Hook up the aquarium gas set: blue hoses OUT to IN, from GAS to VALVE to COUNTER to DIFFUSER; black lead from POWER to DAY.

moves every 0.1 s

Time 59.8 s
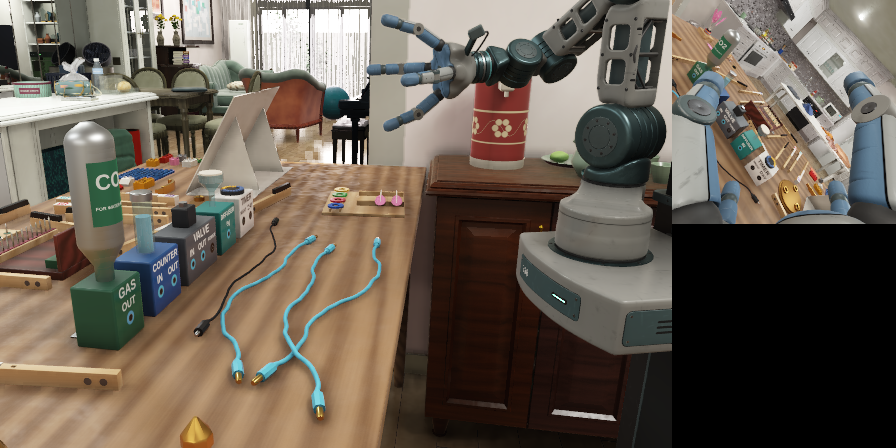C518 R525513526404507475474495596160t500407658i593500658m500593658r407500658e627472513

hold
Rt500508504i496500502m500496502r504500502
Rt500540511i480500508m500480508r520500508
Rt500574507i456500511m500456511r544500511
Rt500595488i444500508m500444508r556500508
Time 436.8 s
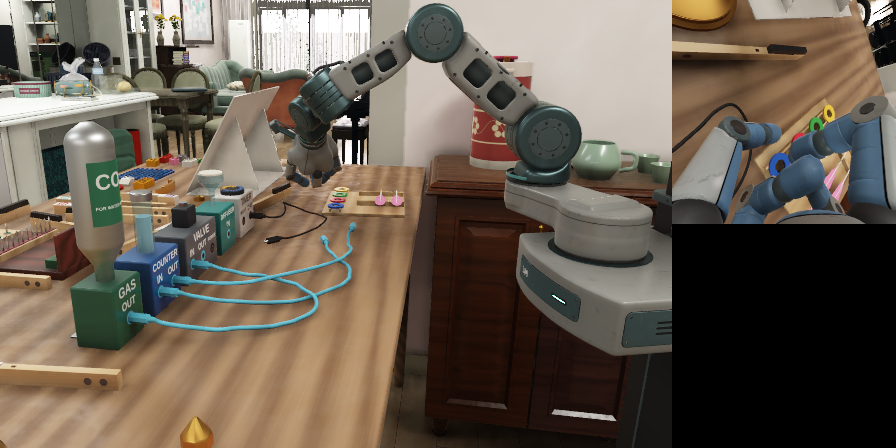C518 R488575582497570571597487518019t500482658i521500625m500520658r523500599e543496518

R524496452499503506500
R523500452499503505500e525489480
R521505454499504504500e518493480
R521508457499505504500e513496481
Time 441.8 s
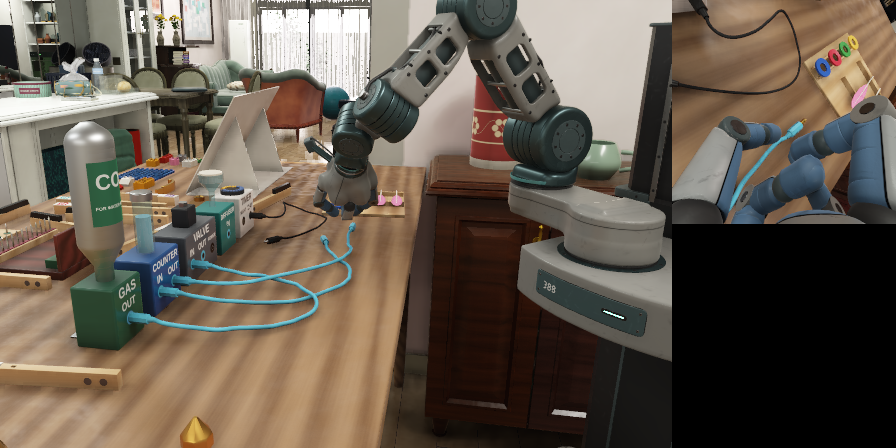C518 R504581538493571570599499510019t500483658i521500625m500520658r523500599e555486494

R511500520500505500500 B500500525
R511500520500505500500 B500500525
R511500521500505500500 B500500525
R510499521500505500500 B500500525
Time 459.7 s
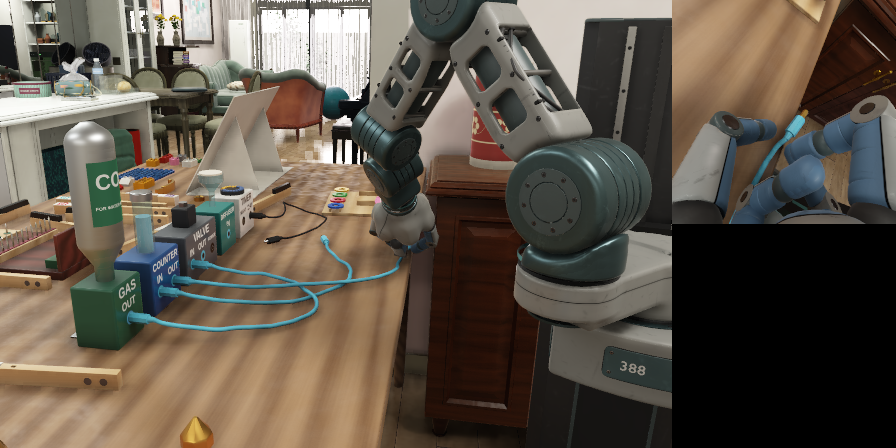C518 R535591517518571568593511464019t500476657i521500625m500514658r523500599e539487436

R506502505506503515500
R505503506507501516500
R505503506506500516500
R504503506505500513500
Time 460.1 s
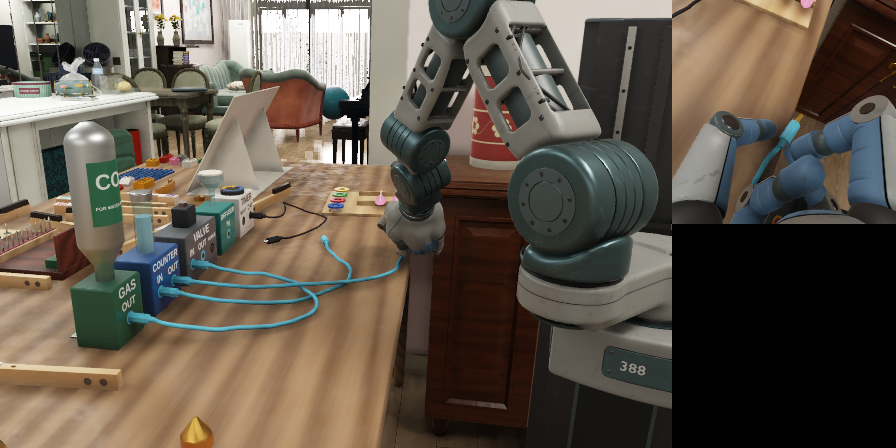C518 R537592519504567574587534464019t500476657i521500625m500514658r523500599e545487438

R503502505504500509500
R501501503502500505500
R501501502501500503500
hold
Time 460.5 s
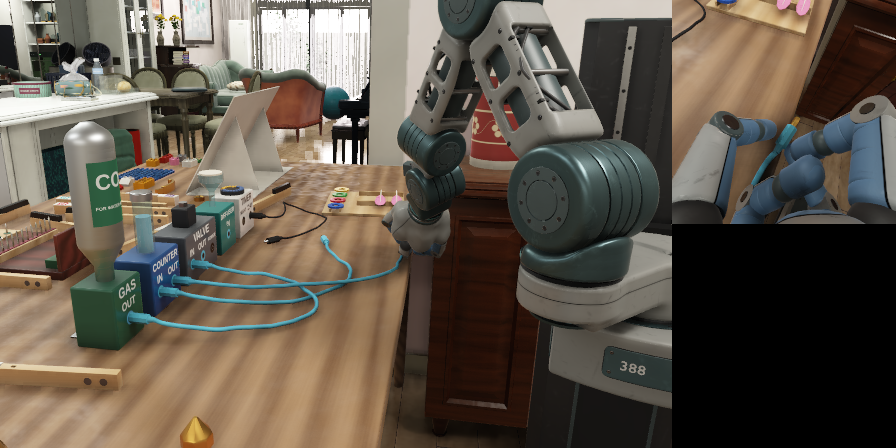C518 R538593521498565576583544465019t500476657i521500625m500514658r523500599e547487440

hold
hold
hold
hold
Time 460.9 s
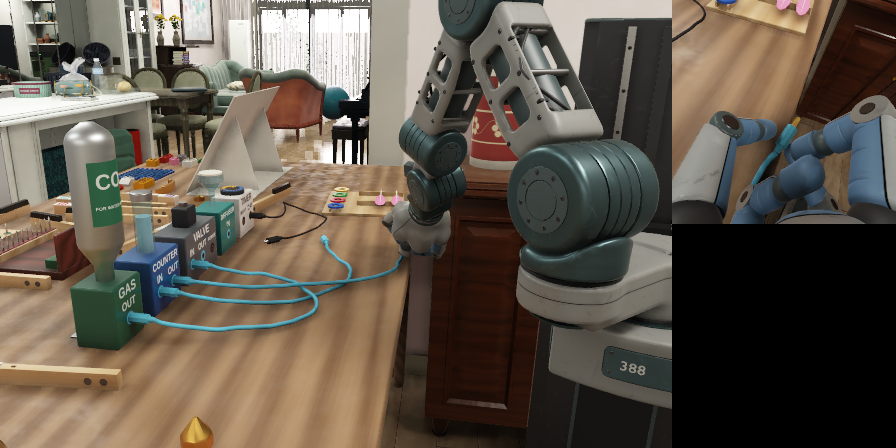C518 R538593521498564576583544465019t500476657i521500625m500514658r523500599e547487440

Rt500508502
hold
Rt500510500
Rt500511497
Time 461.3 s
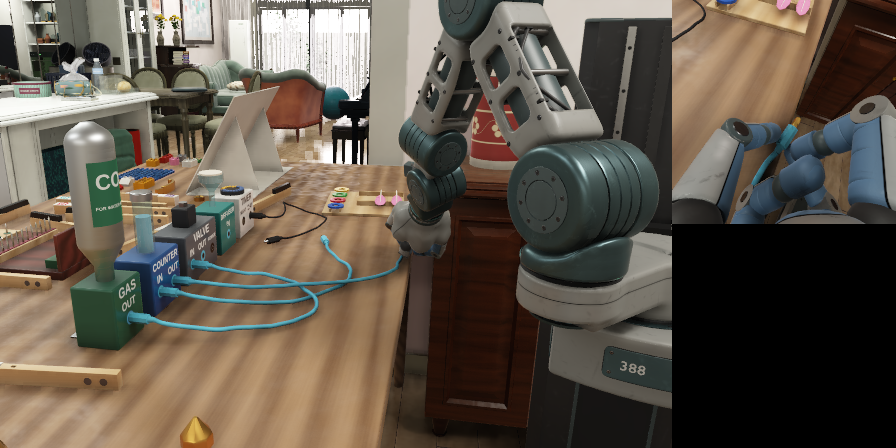C518 R538593521498564576583544465012t500483659i521500625m500514658r523500599e547487440

Rt500515495
Rt500516494m500498499
Rt500516493m500494497
Rt500516492m500490495
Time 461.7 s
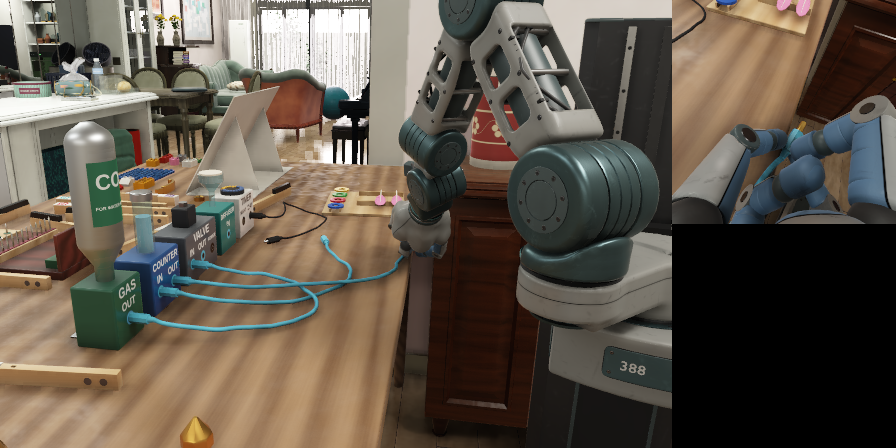C518 R538593521498564577583544465009t500493657i521500625m500520660r523500599e547487440

Rt500515491m500486494
Rt500512491m500486494
hold
hold
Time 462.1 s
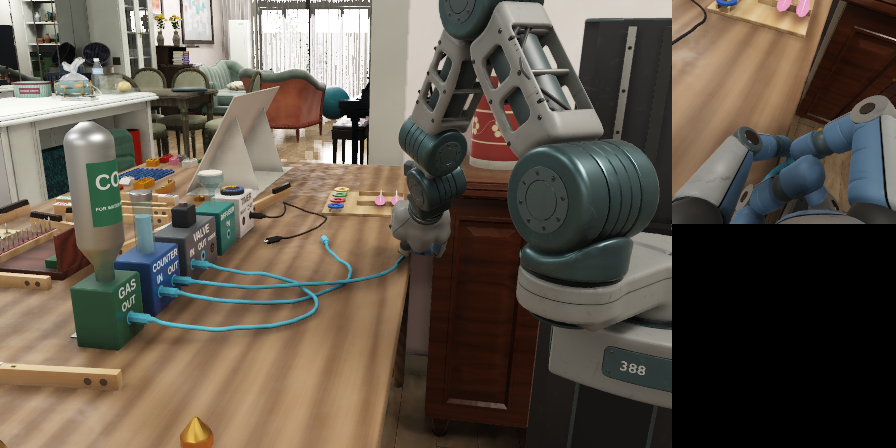C518 R538593521498564577583544465000t500501652i521500625m500515658r523500598e547487440

Rt500489506
Rt500490505
Rt500486507
Rt500493504
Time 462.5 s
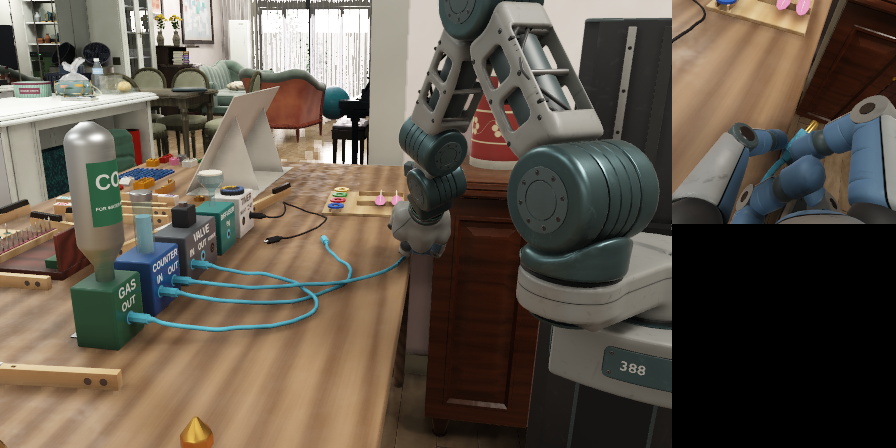C518 R538593521498565576583544465000t500490657i521500625m500510656r524500598e547487440

Rt500500501
Rt500504498
Rt500504498
R500500500500500499500
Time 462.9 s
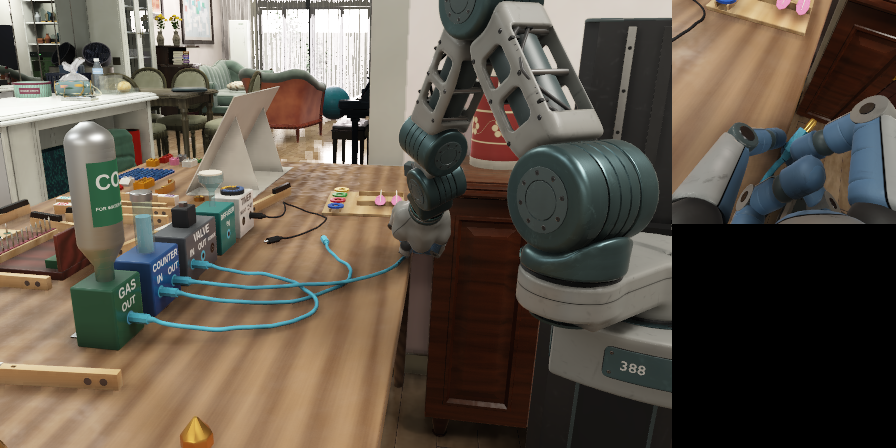C518 R538593521498565576583544465000t500491657i521500625m500509655r524500598e547487440

R500499501500500497500
R499498501498499494500t500502499
R498497502496498489500
R497496503495498486500t500501499
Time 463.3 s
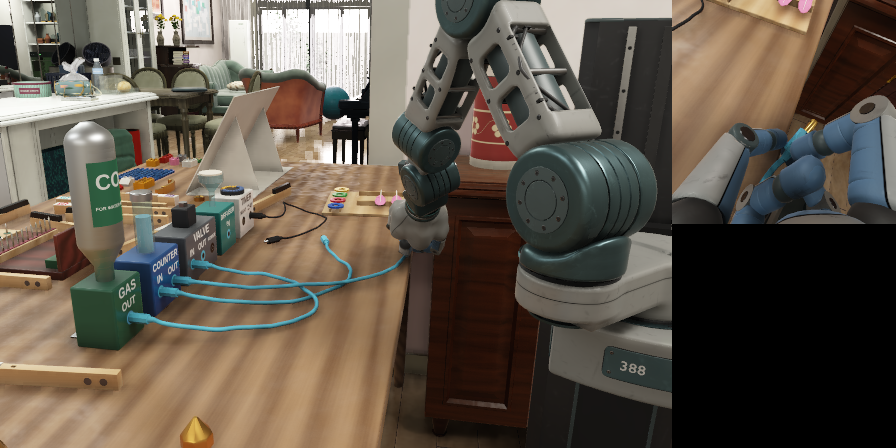C518 R538592521503567574587535465000t500492657i521500625m500509655r524500598e546487440

R495496504494498483500
R494497504494497482500
R494498505494497483500
R495499504495497486500
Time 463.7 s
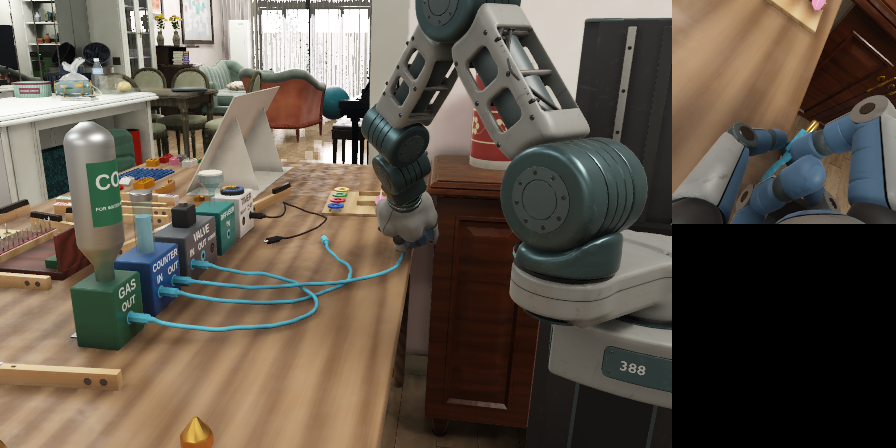C518 R536591523517571569594510467000t500491657i521500625m500509655r524500598e539488440

R497499503497498490500
R498500501498499495500t500501500
hold
R501500500500500499500
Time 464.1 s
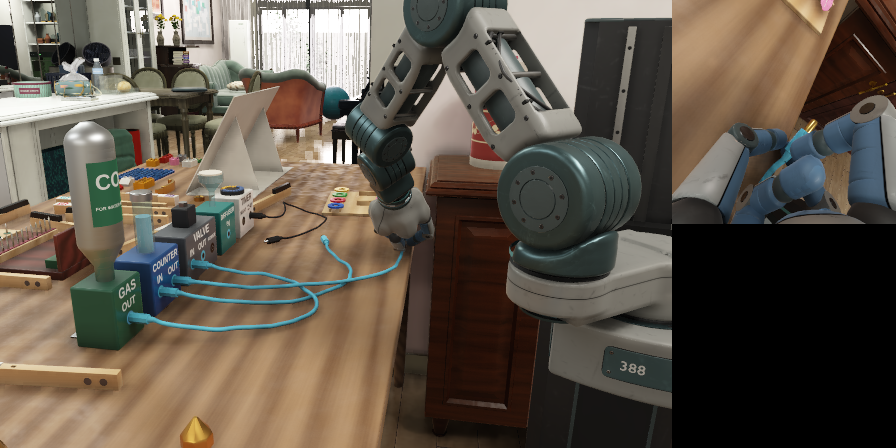C518 R535591523522571566595500468000t500491657i521500625m500508655r524500598e537489441

hold
hold
Rt500494500m500507502
R500500500t500491500m500509502
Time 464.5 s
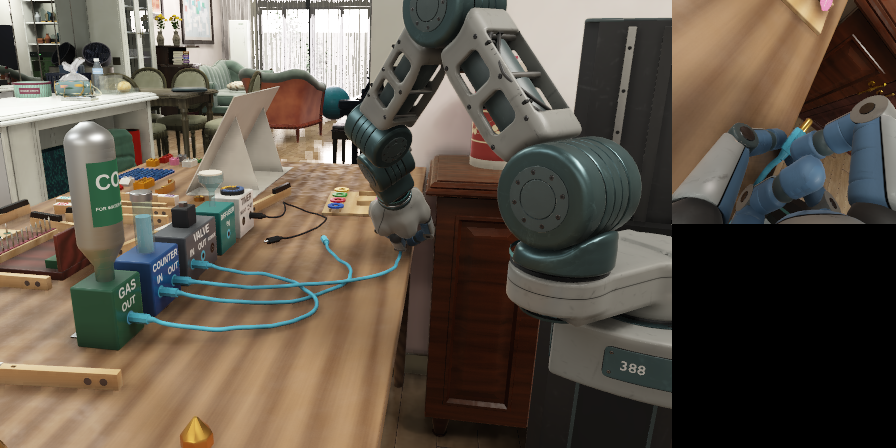C518 R535591523523571567595500468000t500490657i521500625m500510655r524500598e537489441

Rm500508502
hold
hold
hold
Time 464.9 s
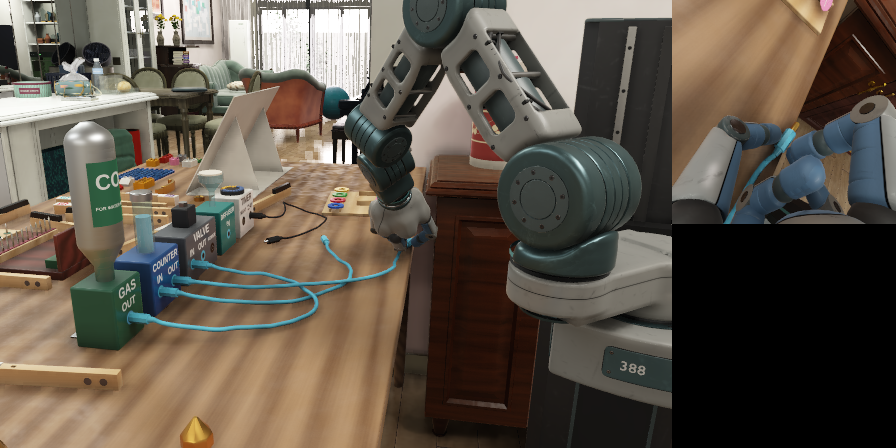C518 R535591523523571567595500468016t500483657i521500625m500517657r524500598e536489441

hold
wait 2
R500500500500501502500
R501500500501502504500
R503501500503503507500
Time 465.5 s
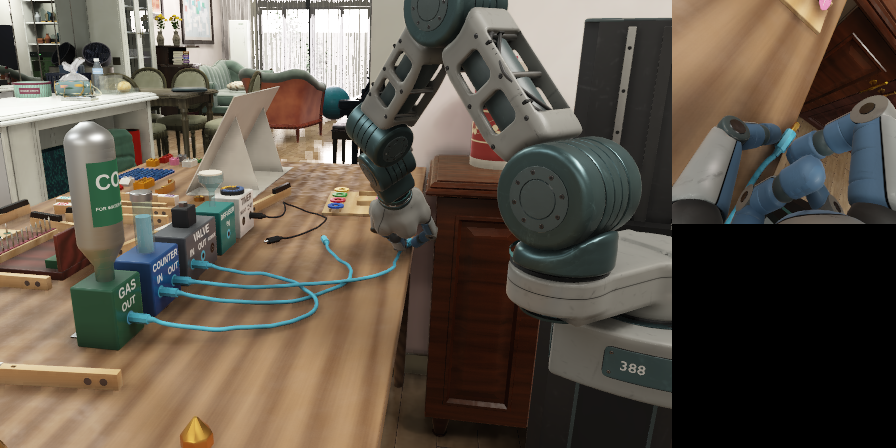C518 R535591524522571567594502467016t500482657i521500625m500517657r524500598e537489441

R504502500504505511500
R504502499505505514500
R504502499506504515500
R503502499506502515500
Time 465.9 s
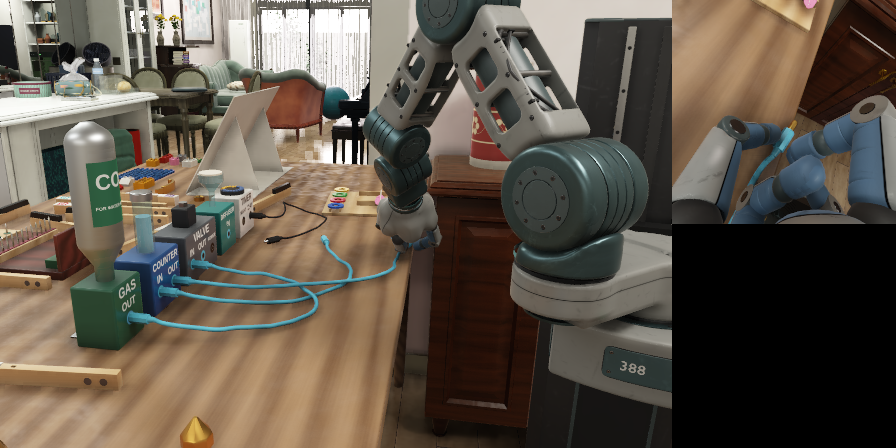C518 R537592523513570571590522462016t500482657i521500625m500517657r524500598e541488441

R502502499506500514500
R502501499504500510500
R502501499502500505500
R500501500501500502500
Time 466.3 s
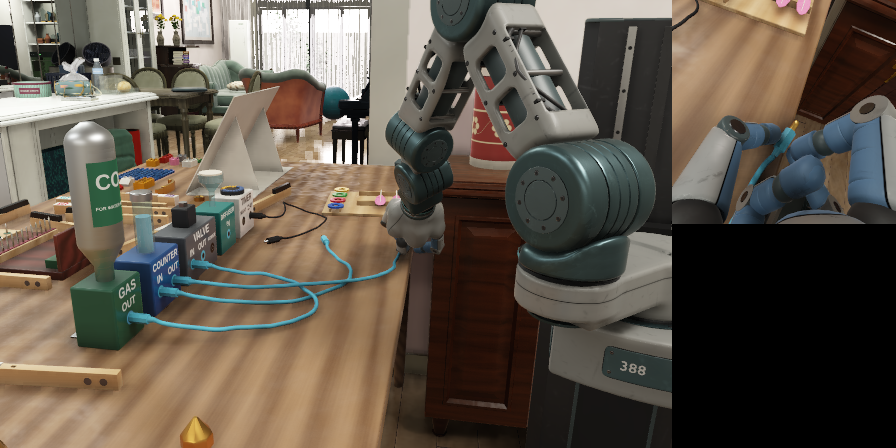C518 R537592523504566575585537463016t500482657i521500625m500517657r524500598e545488441

hold
hold
hold
Rt500506500m500494500
hold
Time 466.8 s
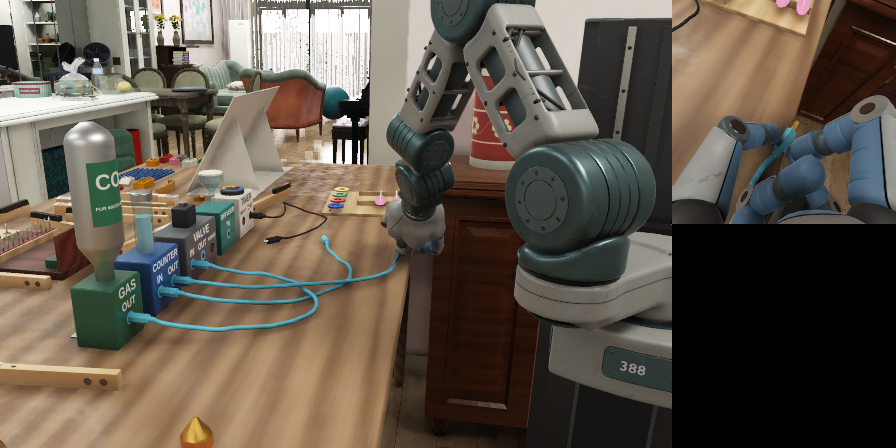C518 R537593523503566575585538463014t500484657i521500625m500516657r524500598e545488441

hold
Rt500506499m500493499
Rt500508499m500492498
Rt500510497m500491497
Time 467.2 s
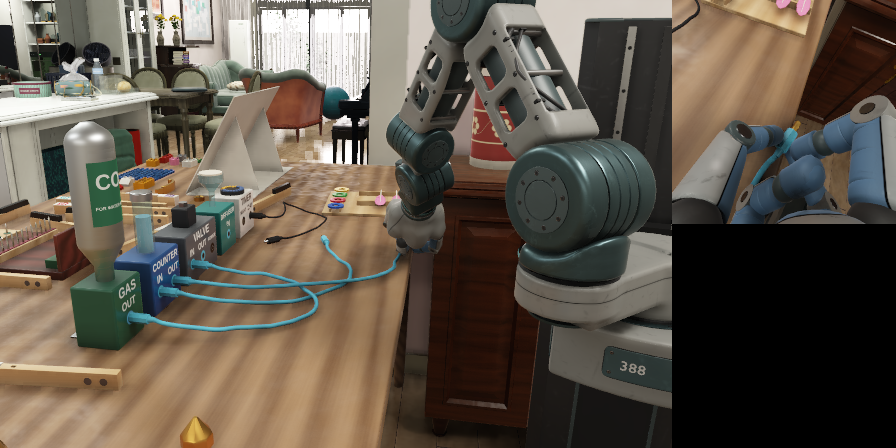C518 R537592523503566575585538463009t500486659i521500625m500515659r524500598e545488441

Rt500512495m500488495
R501501500t500512493m500486493
R501501500t500512492
hold
